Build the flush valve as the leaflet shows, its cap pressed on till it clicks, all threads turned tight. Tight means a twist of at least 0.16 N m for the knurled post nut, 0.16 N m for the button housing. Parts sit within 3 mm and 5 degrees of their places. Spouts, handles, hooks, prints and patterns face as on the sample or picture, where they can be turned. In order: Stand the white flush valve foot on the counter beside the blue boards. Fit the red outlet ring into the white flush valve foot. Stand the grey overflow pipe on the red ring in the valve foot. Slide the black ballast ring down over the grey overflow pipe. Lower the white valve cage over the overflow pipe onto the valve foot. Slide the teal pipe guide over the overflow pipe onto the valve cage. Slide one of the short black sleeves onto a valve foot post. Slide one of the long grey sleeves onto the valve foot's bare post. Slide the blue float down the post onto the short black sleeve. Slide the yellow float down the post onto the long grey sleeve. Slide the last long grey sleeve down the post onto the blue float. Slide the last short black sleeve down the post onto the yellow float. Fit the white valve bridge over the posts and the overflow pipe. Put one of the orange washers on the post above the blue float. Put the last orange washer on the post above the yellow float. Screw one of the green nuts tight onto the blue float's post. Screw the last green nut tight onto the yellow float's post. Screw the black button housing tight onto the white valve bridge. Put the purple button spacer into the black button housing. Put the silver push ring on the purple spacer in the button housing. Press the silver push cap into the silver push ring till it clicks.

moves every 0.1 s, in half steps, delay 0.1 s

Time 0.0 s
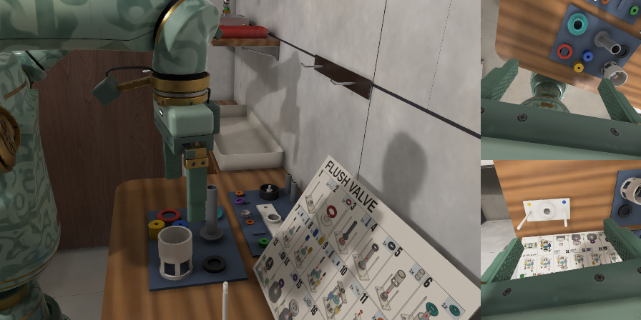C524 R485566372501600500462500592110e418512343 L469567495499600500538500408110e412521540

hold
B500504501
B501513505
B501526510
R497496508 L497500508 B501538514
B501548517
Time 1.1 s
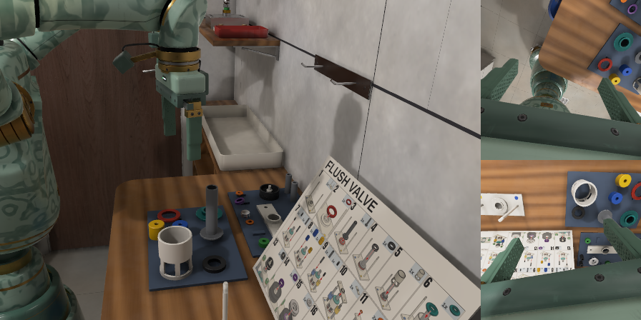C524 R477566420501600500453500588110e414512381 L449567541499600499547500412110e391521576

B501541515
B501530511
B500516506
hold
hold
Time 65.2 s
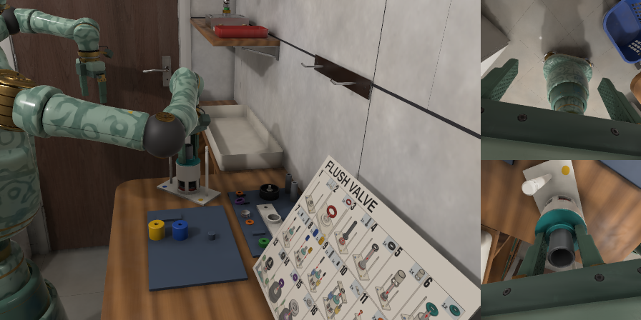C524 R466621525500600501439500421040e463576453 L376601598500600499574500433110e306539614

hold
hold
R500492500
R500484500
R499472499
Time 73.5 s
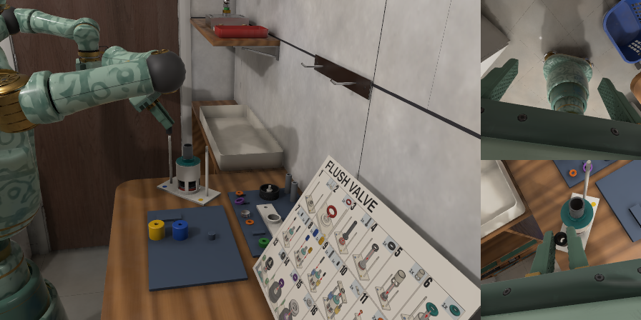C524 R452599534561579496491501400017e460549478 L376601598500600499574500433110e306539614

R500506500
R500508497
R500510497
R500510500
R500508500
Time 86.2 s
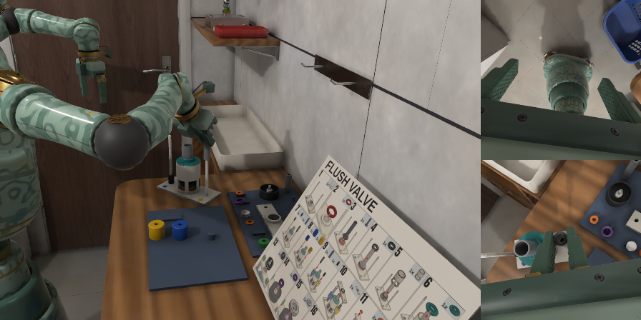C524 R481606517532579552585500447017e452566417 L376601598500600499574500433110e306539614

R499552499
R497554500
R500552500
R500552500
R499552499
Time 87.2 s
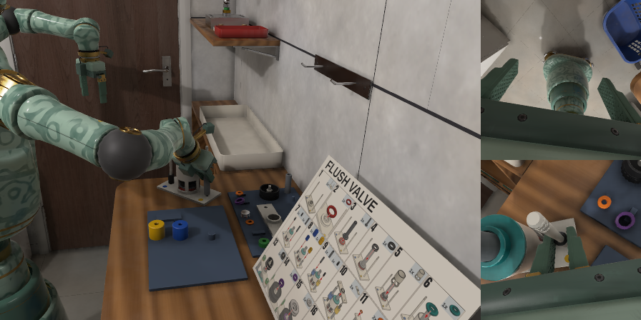C524 R481632517532579552585500447017e452572419 L376601598500600499574500433110e306539614

R499502499
hold
hold
R500500500500500500510
R500500500500500500508
hold
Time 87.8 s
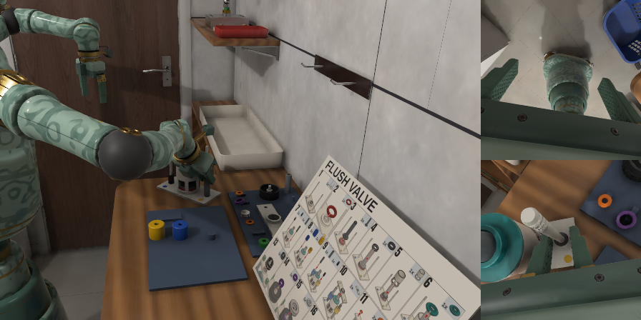C524 R481633517532579552585500447027e452573419 L376601598500600499574500433110e306539614

R499498499
R499490499
R499476499
R500458500
R500442500
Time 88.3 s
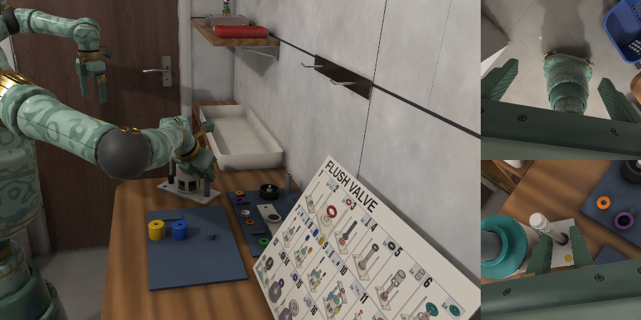C524 R481630517532579552585500447025e452572418 L376601598500600499574500433110e306539614

R500430500
R499424499
R499426496
R497432491
R495444477499502501500
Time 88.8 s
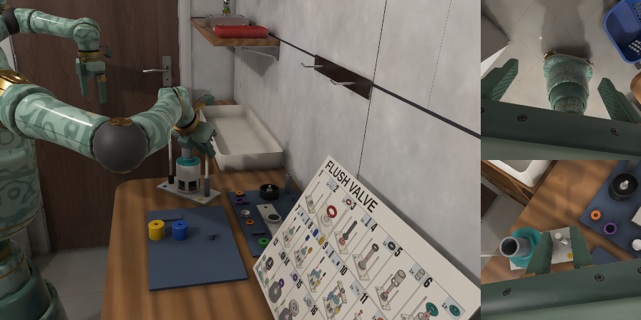C524 R481609516532579552585500447025e451567416 L376601598500600499574500433110e306539614

R491464459497504503500
R487486443497504503500
R486506433497506503500
R485522429494508503527e455476447
R485534429494506503500e452478452
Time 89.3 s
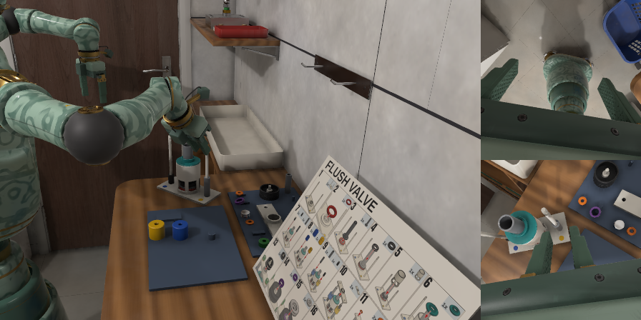C524 R477607501533581548582500443029e442559404 L376601598500600499574500433110e306539614

R485542429496506504500
R485546429496506504500
R485546429496506504500
R485548429496508504500
R485548429494508503500e455482471
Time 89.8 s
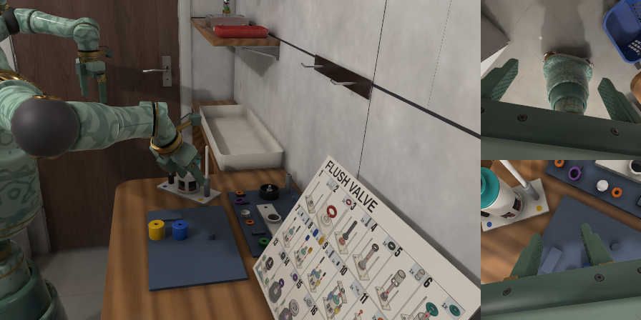C524 R473619481533584543578501438052e428551394 L376601598500600499574500433110e306539614

R485548429494506503500
R486544436497506503500
R489538447497504503500
R492530463497504503500
R495520477
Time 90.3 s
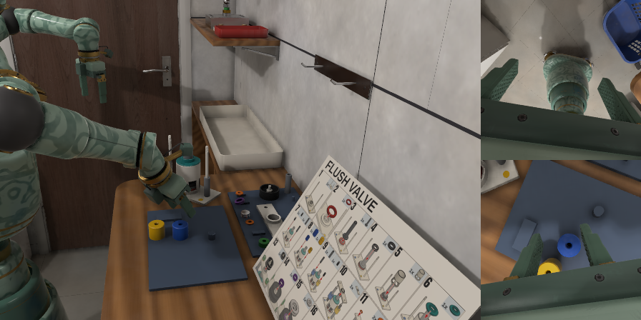C524 R470630467533586539576500435052e421548390 L376601598500600499574500433110e306539614

R497510489
hold
hold
hold
R500506500
R499516499
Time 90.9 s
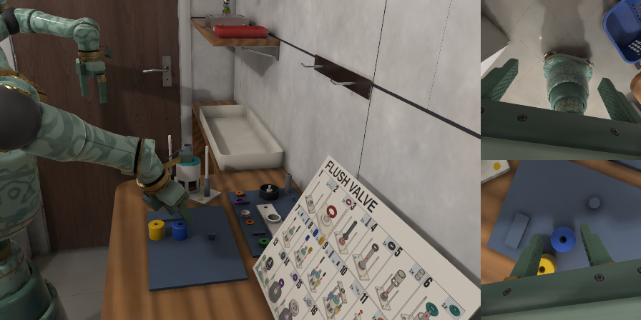C524 R470632465533586538575500434052e420548390 L376601598500600499574500433110e306539614

R499526499
R499530501e511524503
R500524500
R500514500
R499506499
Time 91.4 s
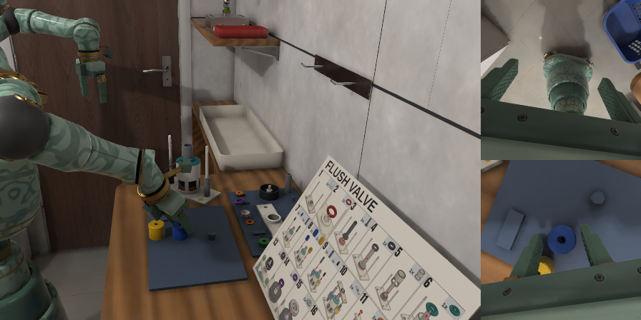C524 R470638465533586538575501434052e422552391 L376601598500600499574500433110e306539614

hold
hold
R500500500500500500481
hold
hold
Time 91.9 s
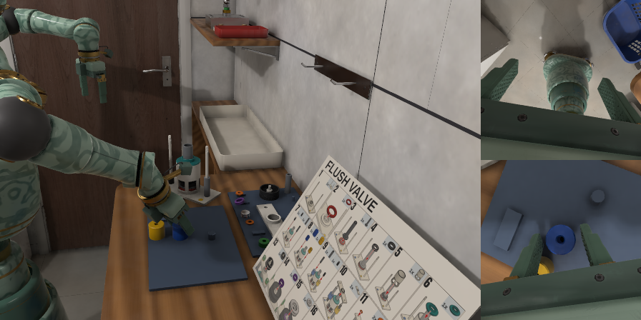C524 R470639465533586538575500434047e422552391 L376601598500600499574500433110e306539614

R497498500
hold
R500490500500500500495
R500480500
R501468507500504500500
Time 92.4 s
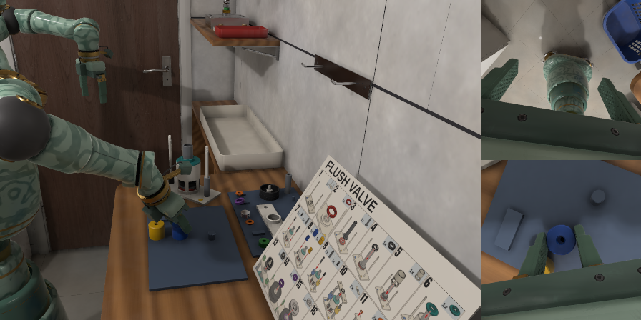C524 R470638465533586538575500434037e422551391 L376601598500600499574500433110e306539614

R502460520500508500500
R505454543500516500500
R506448564500524500500
R505444578500530500500
R504444585500534500500
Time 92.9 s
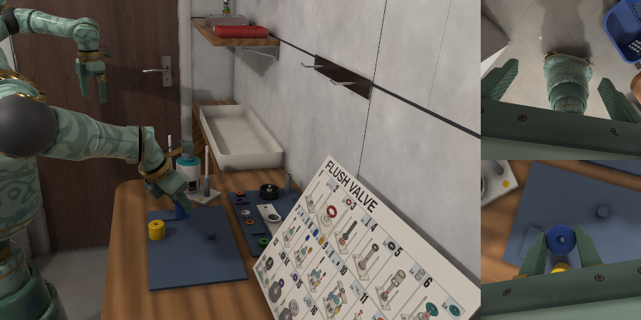C524 R471626475538587533564501424037e430553395 L376601598500600499574500433110e306539614

R499444586499536499500
R495442585499536499500
R490444582500538500500
R485446580500538500500e583546622
R480448580499536499500e573526635
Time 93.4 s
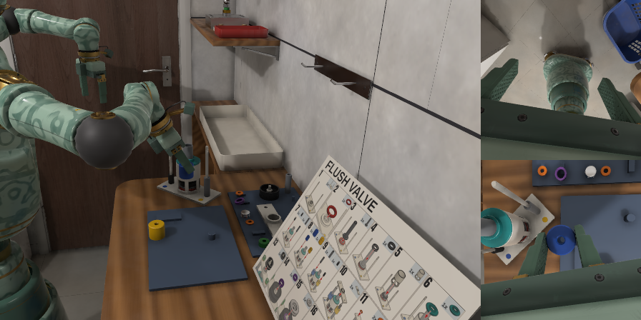C524 R470612496545587520539501408037e449565413 L376601598499600499574500433110e306539614

R477450580500536497500
R470458578500536497500
R466466577499536499500
R460474574500536500500
R456482572500534500500
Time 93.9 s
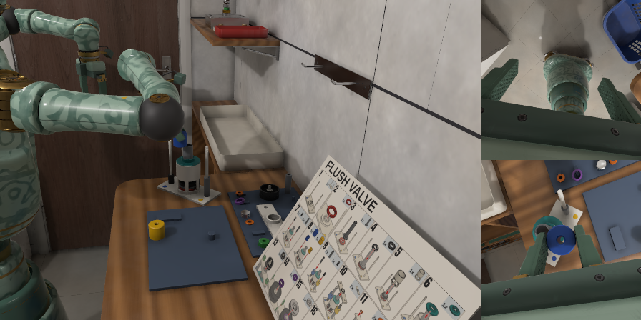C524 R462599520550587502503500400037e464560458 L376601598499600499574500433110e306539614

R460492560501530499500e488438594
R466498546503524500500e484452570
R477502528501514501500
R487506512501506501500
R496504504
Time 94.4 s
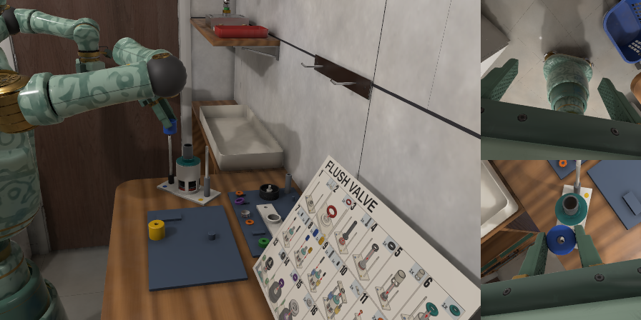C524 R453598533549587491481501402037e461550475 L376601598499600499574500433110e306539614

hold
R500498500500500500500
hold
R499500499
R499504499
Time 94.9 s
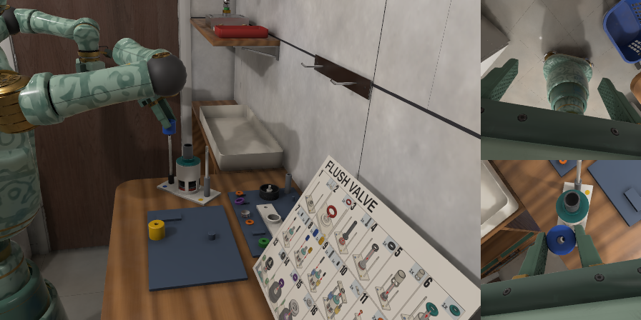C524 R453599534549587491480501402037e461550476 L376601598500600499574500433110e306539614

R500508500
R500510500499502501500
R499510499
R499510499
R499508499
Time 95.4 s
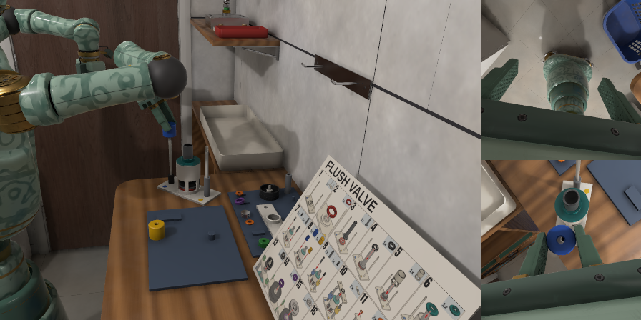C524 R453601534548587490480500402037e461551476 L376601598500600499574500433110e306539614

R499504499
hold
hold
R500508500
R500520500
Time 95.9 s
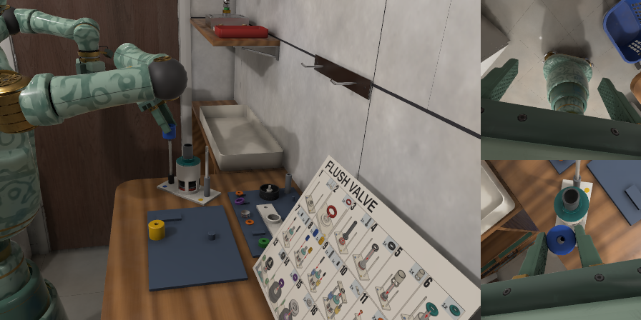C524 R453602534548587490480500402037e461552476 L376601598500600499574500433110e306539614

R499538499
R499554499
R500562500
R500562500
R499562499
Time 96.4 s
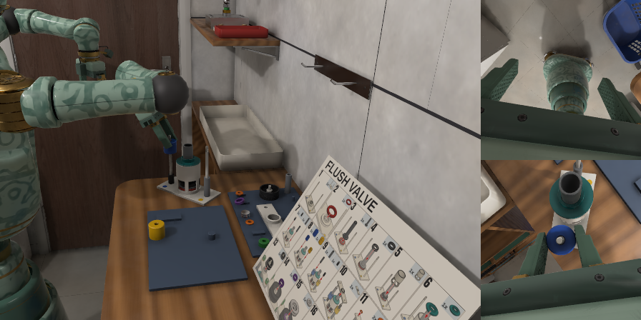C524 R453616534548587490479500402037e462560477 L376601598500600499574500433110e306539614

R499560499e499556496
R499554499e497552494
R499546499e497538497
R499530499
R500516500
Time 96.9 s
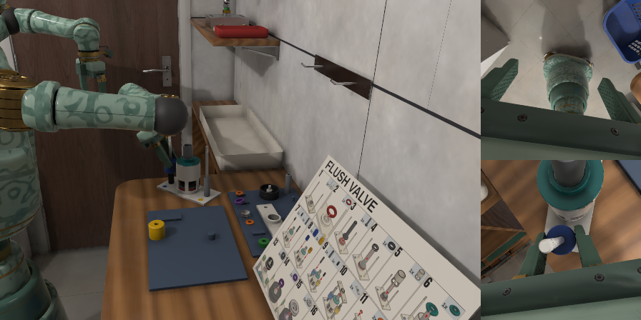C524 R453631534548587490479500402037e461574477 L376601598499600499574500433110e306539614

hold
R499500499
hold
hold
R500500500500500500510
R500500500500500500508
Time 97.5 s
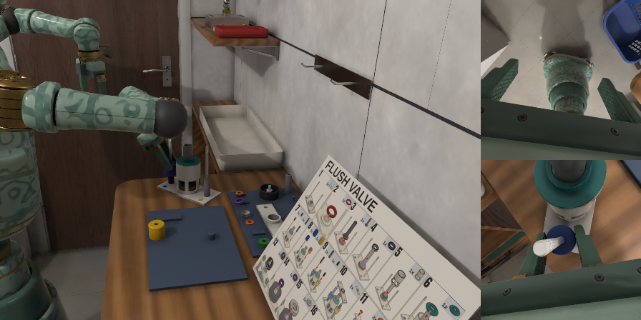C524 R453632534548587490479500402037e461575477 L376601598500600499574500433110e306539614

R499498499
hold
R499496499
R500484500
R500466500
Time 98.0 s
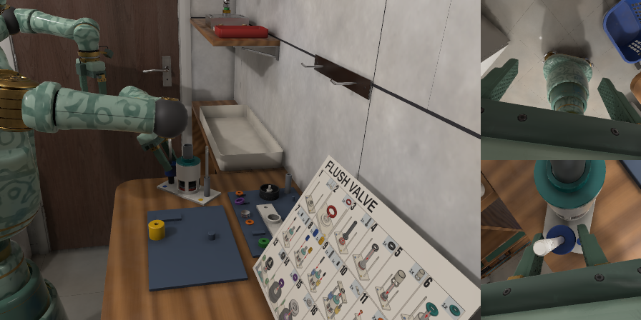C524 R453630534548587490479500402045e461574477 L376601598500600499574500433110e306539614

R499446499
R499434499
R500424500
R499422499500500500500
R500424492501500501500
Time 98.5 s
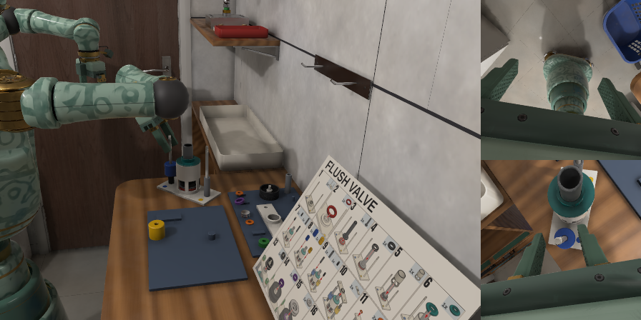C524 R453612534548587491480501402045e462559476 L376601598500600499574500433110e306539614

R500432483501500504500
R501450466501500507500
R501470446501498510500
R503492434501498513500
R503508428502500514507e506526417
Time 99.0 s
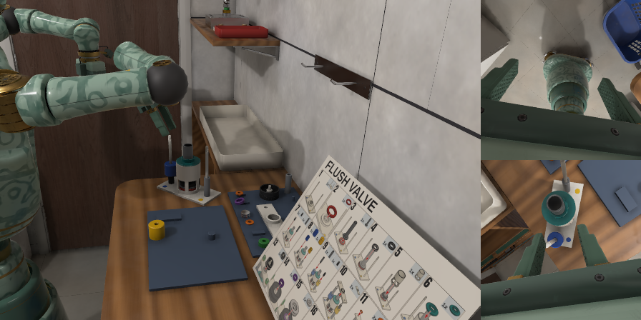C524 R453601523542591493481501402045e463553462 L376601598500600499574500433110e306539614

R500522425501500516500
R500530425501498516500
R500536425501498516500
R502540426502500514500
R502542426504500516500
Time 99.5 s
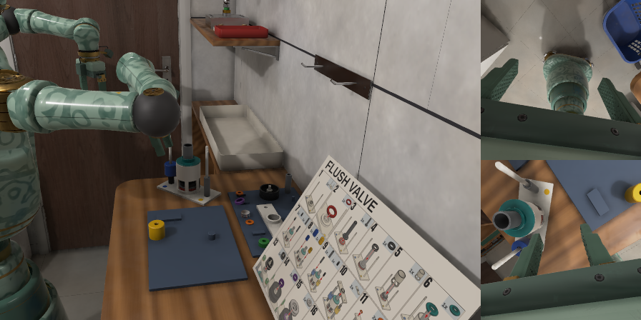C524 R453610503528596496482501402052e461562437 L376601598500600499574500433110e306539614

R500542425502498517500
R500542425501498516500
R502542426501498516500
R502542426502498514500
R502542424502500514500
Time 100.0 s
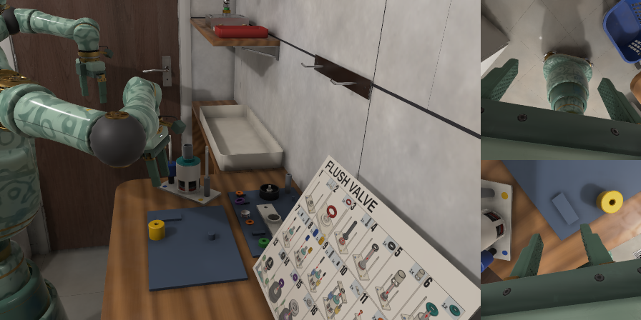C524 R454620484515599498484501401052e451565416 L376601598500600499574500433110e306539614

R500540425501498516500
R500536428501498516500
R500534439501498513500
R501528455503500509500
R501520469500500506500
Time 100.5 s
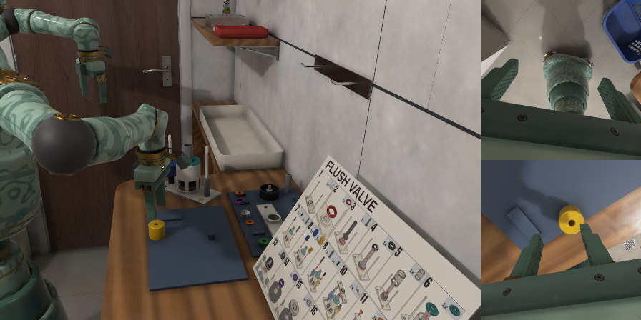C524 R454631466503600500485501401052e436561399 L376601598500600499574500433110e306539614

R500510483500500503500
R500504494
hold
hold
R499506499
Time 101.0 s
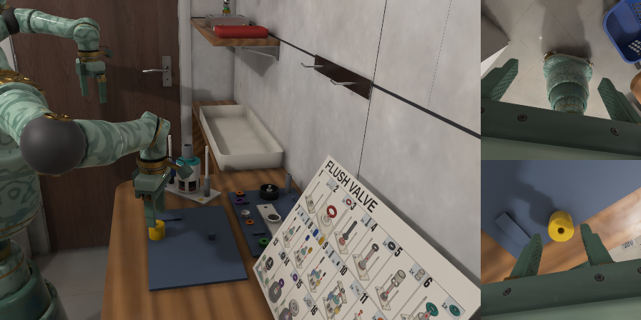C524 R455633463501600501485501401052e432560396 L376601598500600499574500433110e306539614

R499516499
R500528500e507510504
R500534500e508510506
R500526500e507504504
R499516499e504504504
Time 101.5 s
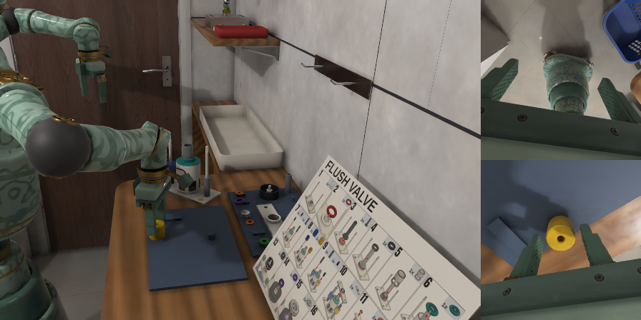C524 R455640463501600501484501401052e434561397 L376601598500600499574500433110e306539614

hold
hold
hold
R500498500500500500481
hold
hold
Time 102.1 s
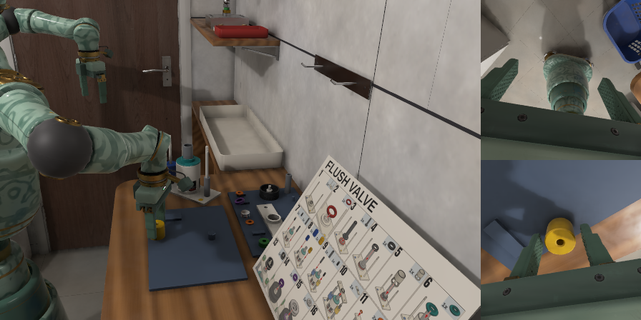C524 R455641463501600501484501401044e434562397 L376601598500600499574500433110e306539614

hold
R499496501
R499486501500500500495
R500474503
R504462507
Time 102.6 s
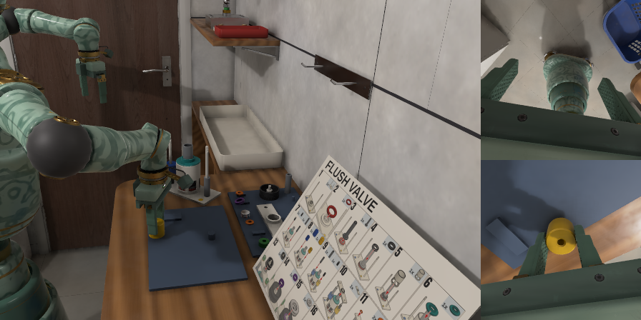C524 R455639463501600501485501401036e434561397 L376601598500600499574500433110e306539614

R511454523
R520448542
R528444559
R532442569
R532440572
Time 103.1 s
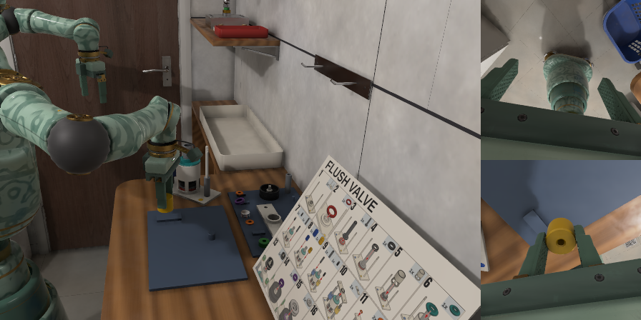C524 R460625473500600500484501401036e440562402 L376601598500600499574500433110e306539614

R532440572
R535440572
R535442572
R532446572
R532448572
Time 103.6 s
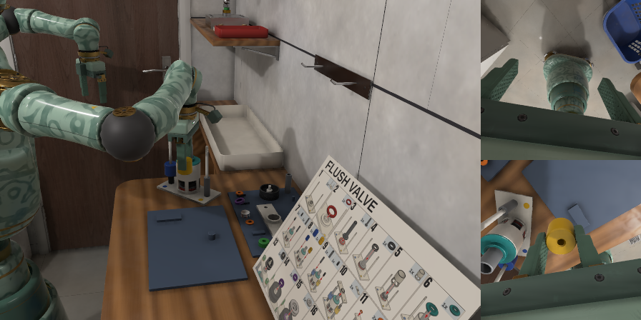C524 R470608495500600501484500401036e456564425 L376601598500600499574500433110e306539614

R534454570e531484576
R534462570
R531476564
R524492552
R516502534
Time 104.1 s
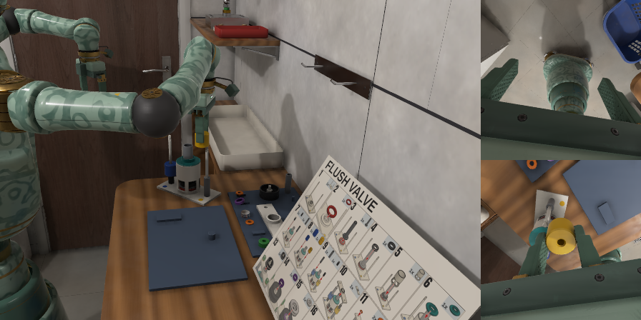C524 R479599513500600500485500401036e463561444 L376601598500600499574500433110e306539614

R508506520
R504504510
hold
hold
hold
R499502499
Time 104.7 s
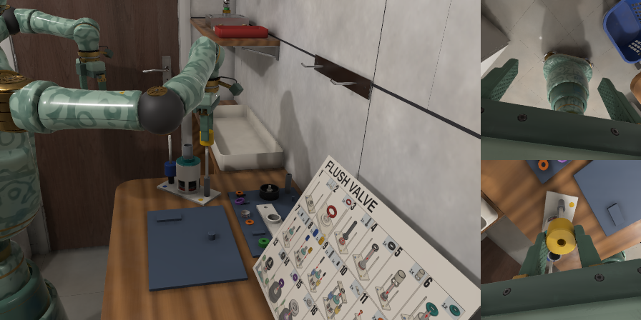C524 R480600516500600501485501401036e463561447 L376601598500600499574500433110e306539614

R499506499
R499510499
R499510499
R499510499
R500508500
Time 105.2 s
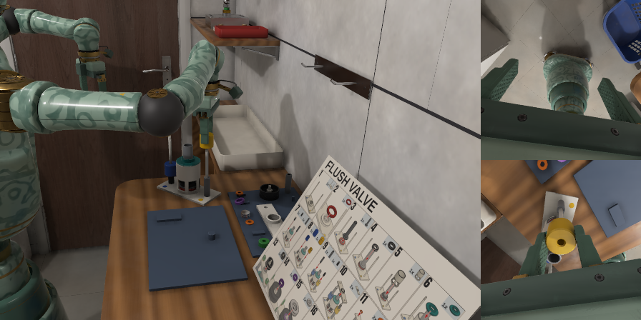C524 R480603516500600501485501401036e463562447 L376601598500600499574500433110e306539614

R500506500
hold
hold
hold
R499508499
R499520499
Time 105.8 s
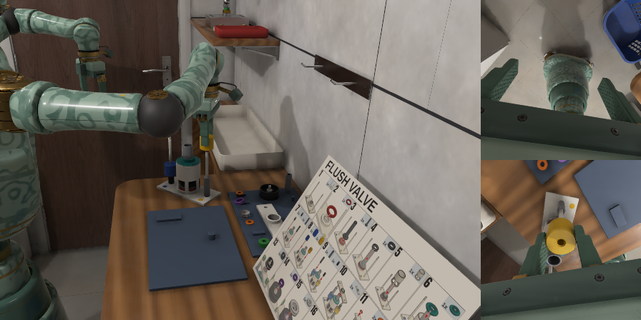C524 R480604516500600501484501401036e463563446 L376601598500600499574500433110e306539614

R500536500
R500552500
R499560499
R499560499
R499552499
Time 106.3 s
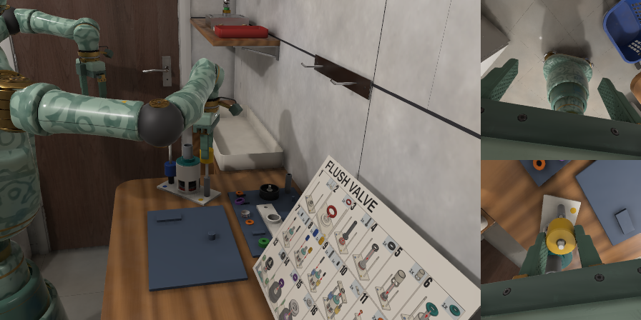C524 R480617516500600501484501401036e463569446 L376601598500600499574500433110e306539614

R500544500
R499528501
R497514500
R499506499
hold
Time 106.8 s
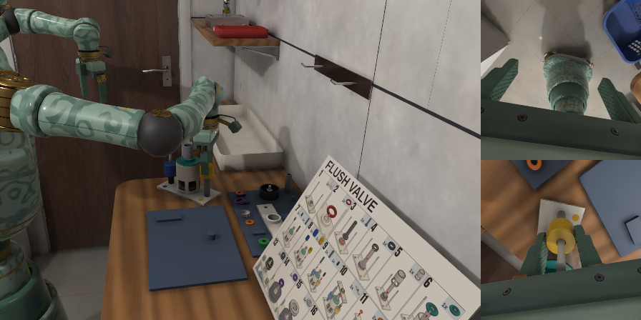C524 R480626516500600501484501401036e462572445 L376601598500600499574500433110e306539614

hold
R500500500500500500510
R500500500500500500508
hold
hold
hold
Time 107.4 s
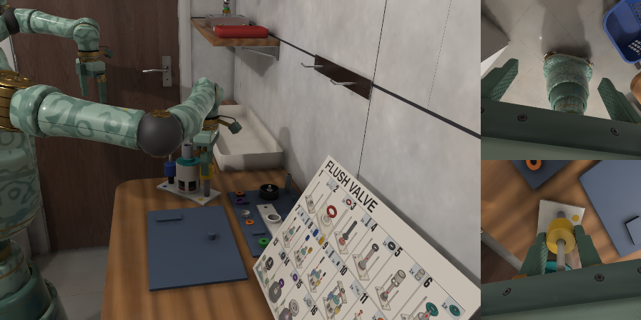C524 R480626516500600501484501401044e462573445 L376601598500600499574500433110e306539614

hold
R499490499
R499478499
R499466499
R500452500
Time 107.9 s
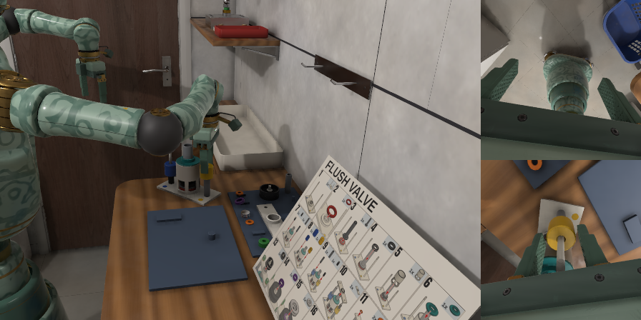C524 R480623516500600501484501401044e463572445 L376601598500600499574500433110e306539614

R500442500
R499438499
R499438499
R500442500
R499454501
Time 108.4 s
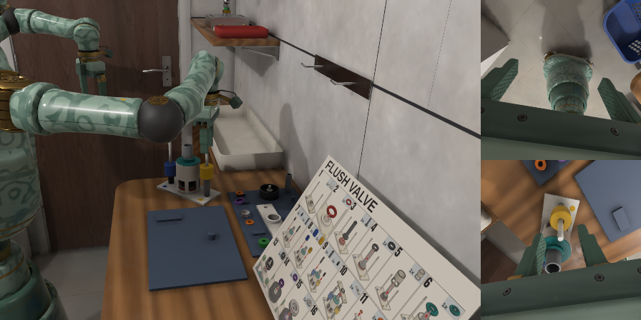C524 R480607516500600501484501401044e463566446 L376601598500600499574500433110e306539614

R500470500
R499484499
R499494499
hold
hold
B499498501
